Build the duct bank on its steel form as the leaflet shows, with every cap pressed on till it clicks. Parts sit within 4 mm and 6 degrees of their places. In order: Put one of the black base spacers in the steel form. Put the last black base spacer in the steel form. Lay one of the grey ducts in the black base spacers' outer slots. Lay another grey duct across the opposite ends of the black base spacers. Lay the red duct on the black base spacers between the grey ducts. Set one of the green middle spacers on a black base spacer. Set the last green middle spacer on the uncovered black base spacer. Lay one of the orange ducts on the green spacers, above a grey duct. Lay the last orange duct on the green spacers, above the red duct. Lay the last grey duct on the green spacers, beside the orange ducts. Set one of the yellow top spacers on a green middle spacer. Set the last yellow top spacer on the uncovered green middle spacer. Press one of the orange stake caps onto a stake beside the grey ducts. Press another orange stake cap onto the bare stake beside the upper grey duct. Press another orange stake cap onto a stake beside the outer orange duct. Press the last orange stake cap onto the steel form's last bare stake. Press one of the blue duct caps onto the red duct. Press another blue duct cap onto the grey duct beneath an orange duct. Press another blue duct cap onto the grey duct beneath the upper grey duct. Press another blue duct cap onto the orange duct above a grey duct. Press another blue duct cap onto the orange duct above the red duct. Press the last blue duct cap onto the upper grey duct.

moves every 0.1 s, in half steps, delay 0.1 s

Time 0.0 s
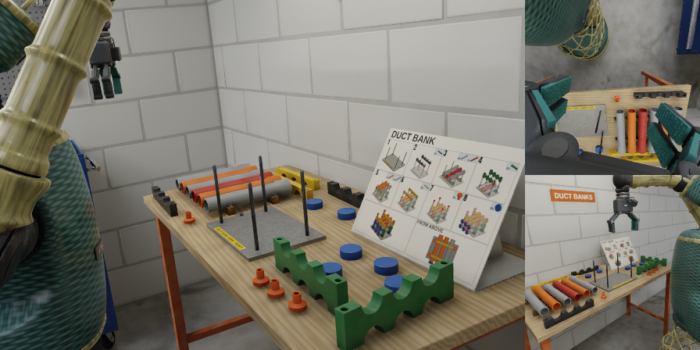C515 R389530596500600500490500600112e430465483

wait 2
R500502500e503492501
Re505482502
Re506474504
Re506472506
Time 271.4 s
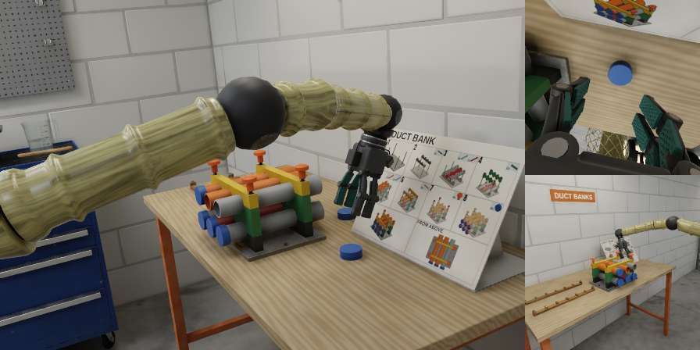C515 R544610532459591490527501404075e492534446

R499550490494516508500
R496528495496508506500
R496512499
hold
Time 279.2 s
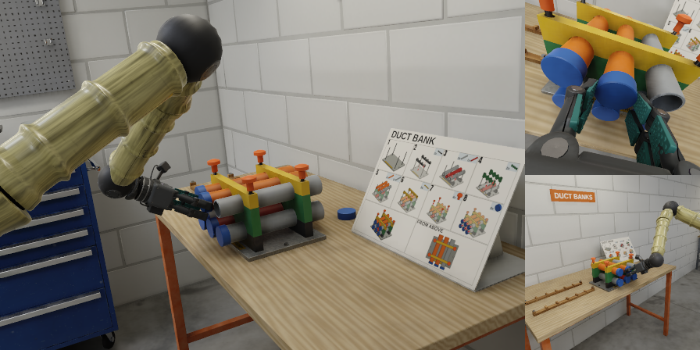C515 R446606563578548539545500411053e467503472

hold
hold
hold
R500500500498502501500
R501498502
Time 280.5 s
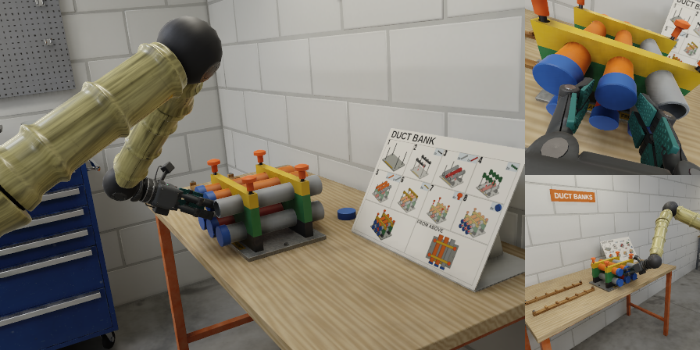C515 R449606564579547539544500410064e467504472

R485500493
R472500486
R467500484498498501500
R468500486496496499500
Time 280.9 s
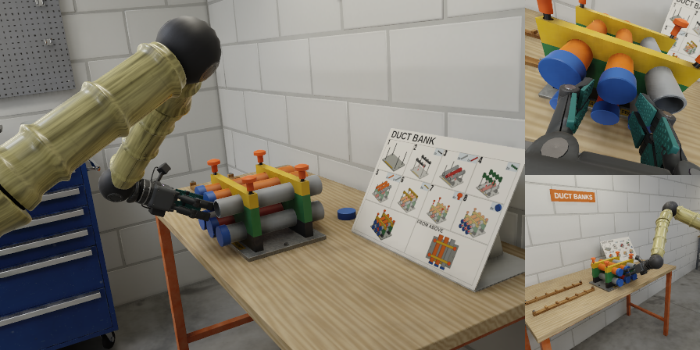C515 R446606563579547539544500410064e466503473

R471496484485488501500
R473492482475476500479
R479474475465462497500
R490458476458454495500
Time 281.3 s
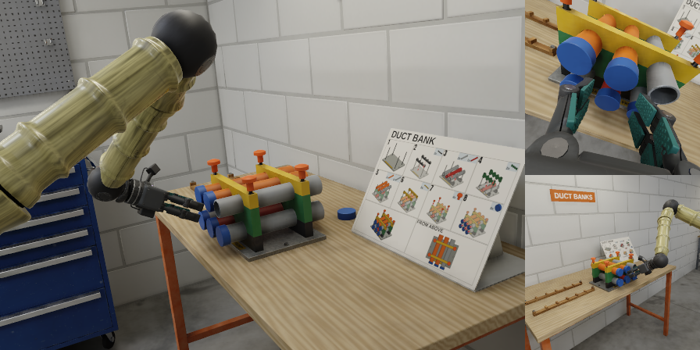C515 R439605558573553543556488418059e466497468

R504450482456450496500
R517450488458446495500
R525450492462444494500
R528452495464444493500
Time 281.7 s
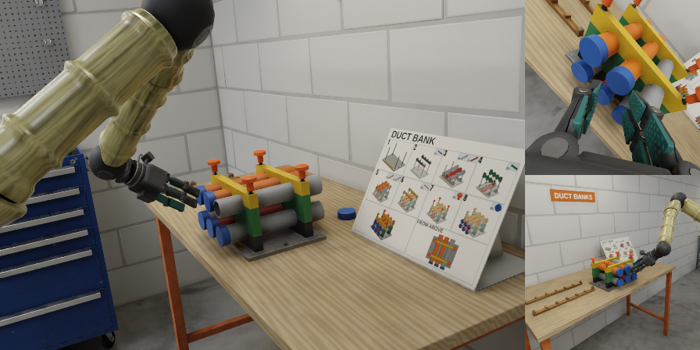C515 R441595555557565550581464454043e469486447

R533462504468446492500
R538476512474446492500
R533498516478454493500
R524512515485464493500
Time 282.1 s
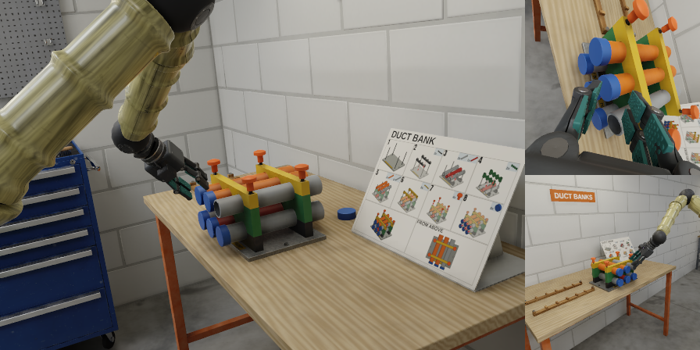C515 R448588556540574555588453498043e472483432

R511514513490476495500
R504510507495486498500
R501504504497492499500
hold
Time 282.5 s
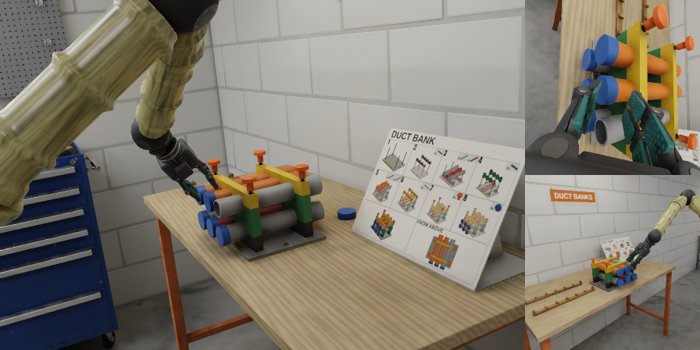C515 R450590558533576556586451516043e473483432

R498500501
hold
hold
hold
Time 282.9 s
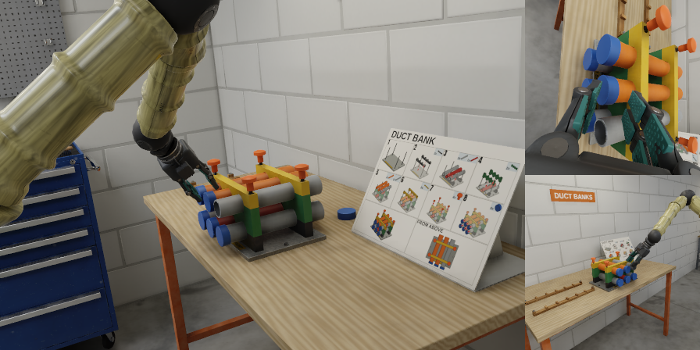C515 R451591558533576556586451516043e472483432

hold
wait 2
R502510506
R506518511
R508520512
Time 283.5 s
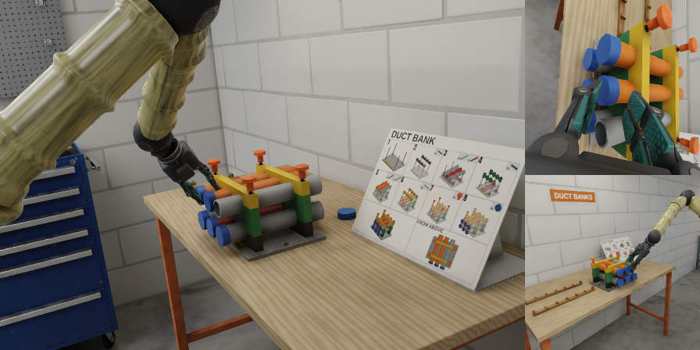C515 R451593559533576556586451517043e473484434

R508518512
R507520514
R506522517500500500497
R503522514
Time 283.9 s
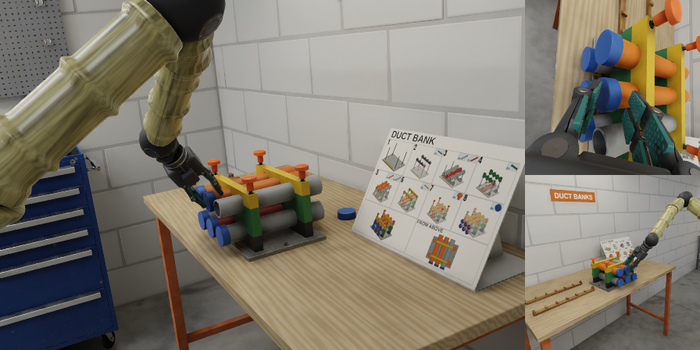C515 R453597563533576556586451517043e474487438

R499518509502500499490
R502516506502502495500
R505516509503506490494
R508518512502506489500
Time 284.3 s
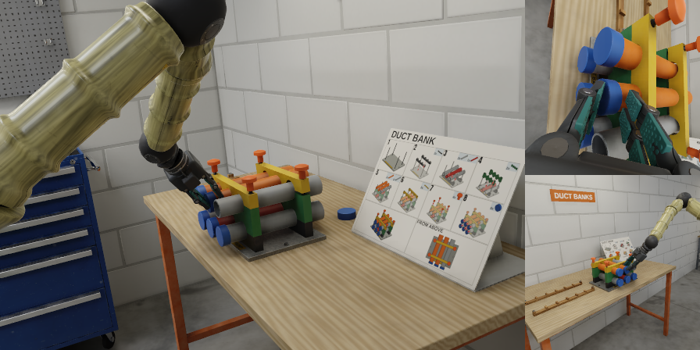C515 R453598564538573557583446513033e473488441

R508520512504506488490
R508520512506508487500
R508522512505508490500
R508520512502504495500
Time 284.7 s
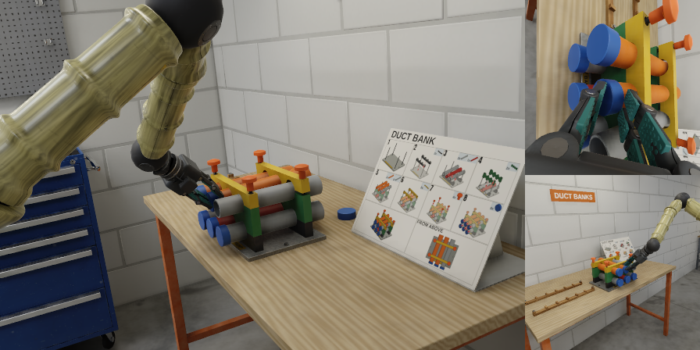C515 R453599564547566558578438506029e472489445

hold
hold
R506508504496498506507
R501498497493496511500
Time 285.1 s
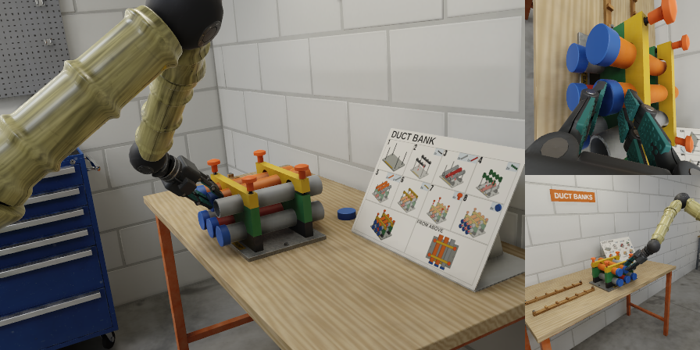C515 R454598564546567558579439507029e472489444

R493496492494496508500
R484498491
R487500494
R497500497500502500510
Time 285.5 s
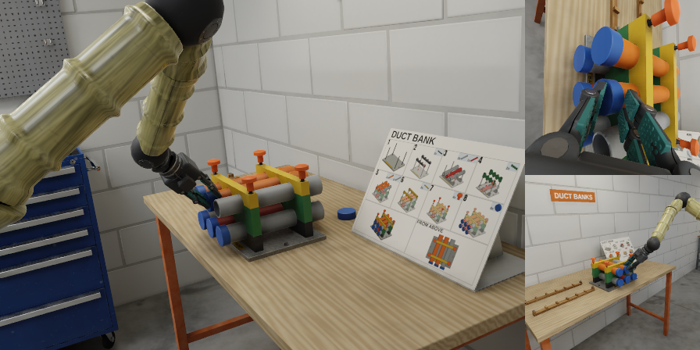C515 R452598563543570557581442510029e472487442

R503498497500500500507
R501494496
R492484490500500500500
R485476482
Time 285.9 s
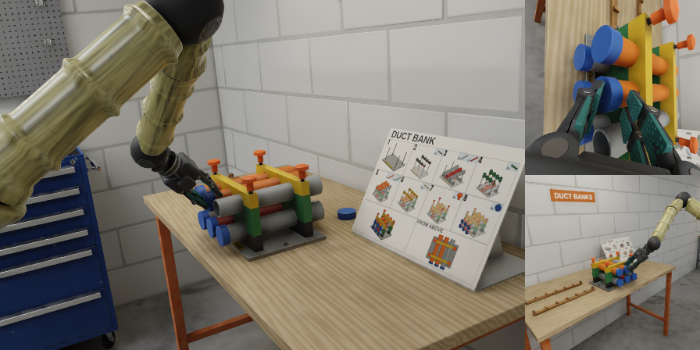C515 R452596561543570557581443510036e472486441

R476468474
R474460469500500500538
R478448474
R485438482
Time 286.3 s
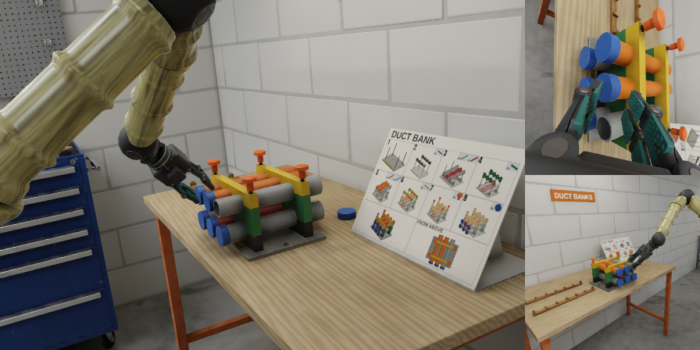C515 R448589556543570557581443510050e471483436

R490436491
R494438496
R493460492
R489482487
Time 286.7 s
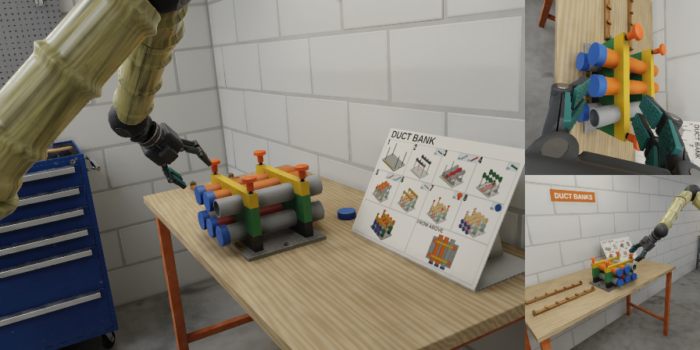C515 R445575553543570557581443510074e467475426

hold
R499498498
R500500500
hold
R499500498
B502500500
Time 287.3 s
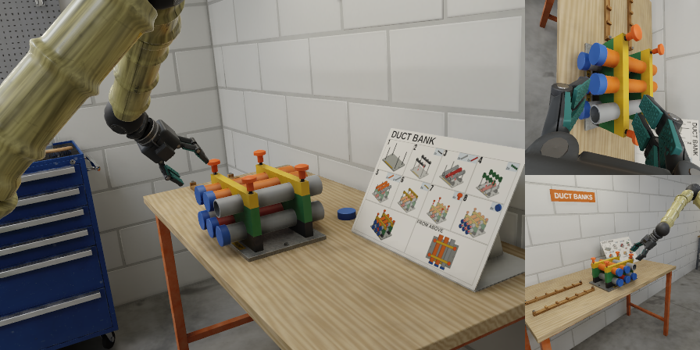C515 R445575552543570557581443510074e467474425

B505500499
R501500502
hold
hold
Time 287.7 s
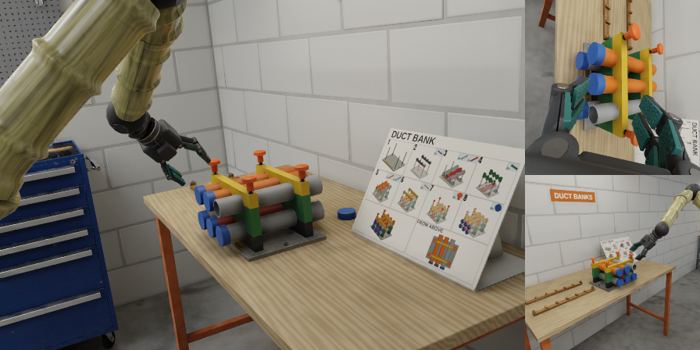C515 R446575553543570557581443510074e467474426

hold
hold
hold
hold
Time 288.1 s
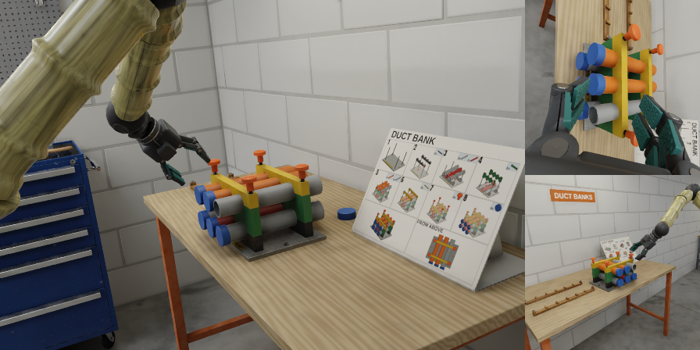C515 R446575553543570557581443510074e467474426

R507482502503494497500
R520468510506486492500
R551464519508476487500
R582472529509468482500
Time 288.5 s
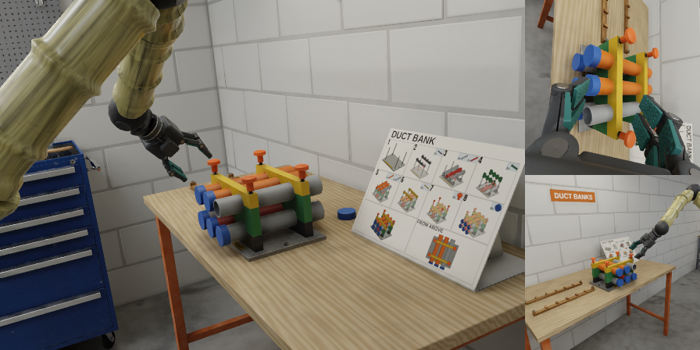C515 R449570554541567562578439514074e470476420

R607484540511462475500
R621492545511456469500
R624498547507454464500
R626500546505454460500
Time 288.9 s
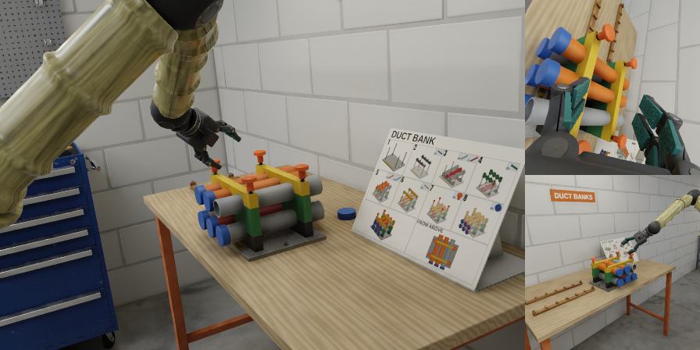C515 R473567563531555578558424530074e479486411

R623500545502454457500
R627500545497454453500
R623500545492454452500
R623498545490454451500
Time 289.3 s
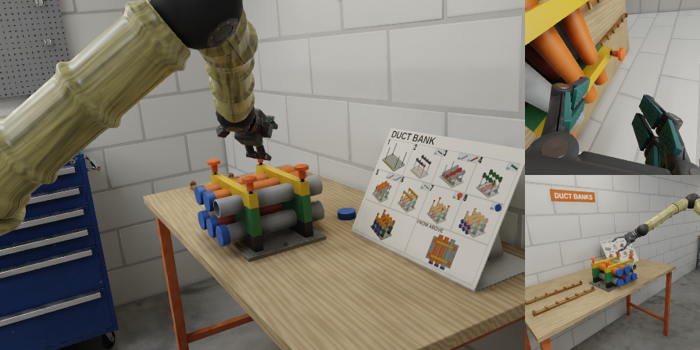C515 R500567573519547586517412544074e479488417

R621498545485456450500
R620504543483458451500
R615518545479458450500
R607540542475460451500
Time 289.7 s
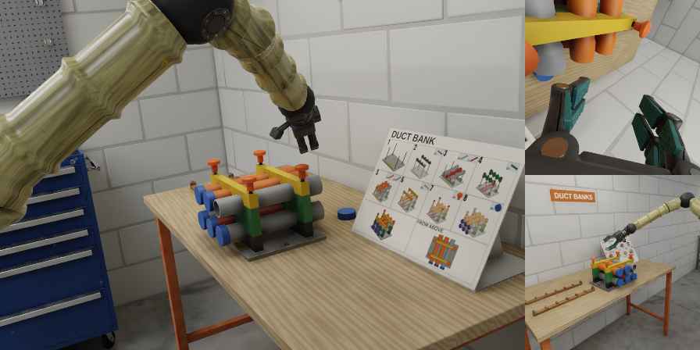C515 R523567582508551586475418551074e477488431

R587568538474462454500
R566594532469464453500
R538612525467464454500
R515616518464464455500
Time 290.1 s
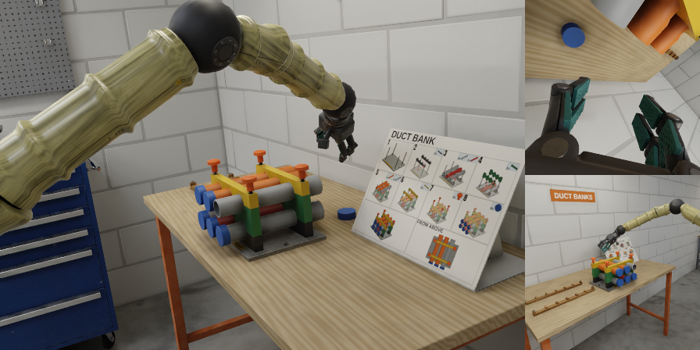C515 R544585590504568573430450550074e477504458

R505614513463468460500
R500606513462472464500
R499592509466478469500
R501570508473482476500
